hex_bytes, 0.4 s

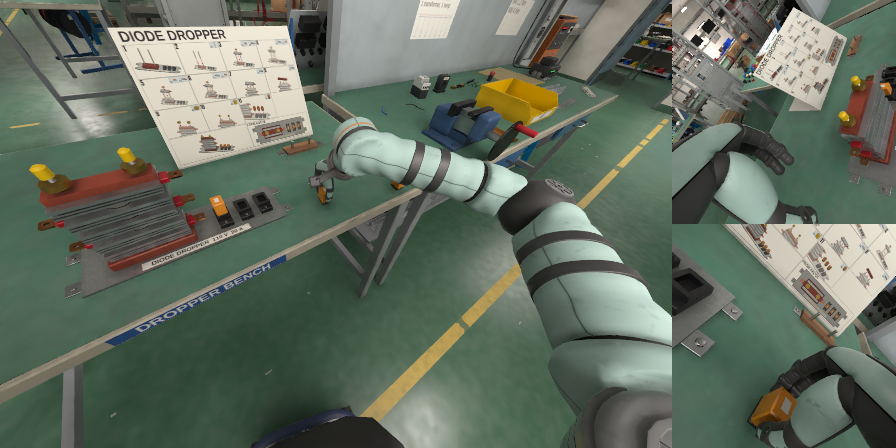R 5 369 415, 0 100 0, -40 0 92, 24, tips 12 20 105, 20 56 105, 5 57 105. L -447 77 107, 0 100 0, 9 0 -100, 42, tips 13 -12 104, 20 -66 105, 5 -67 105. Base. Camera 398, 7 76 65, 100 -9 0

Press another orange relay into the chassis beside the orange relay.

800800800800800800E748108997BD7F27AA7E07F67AC7E0800800800800800800794800800800800800800800800800800800800
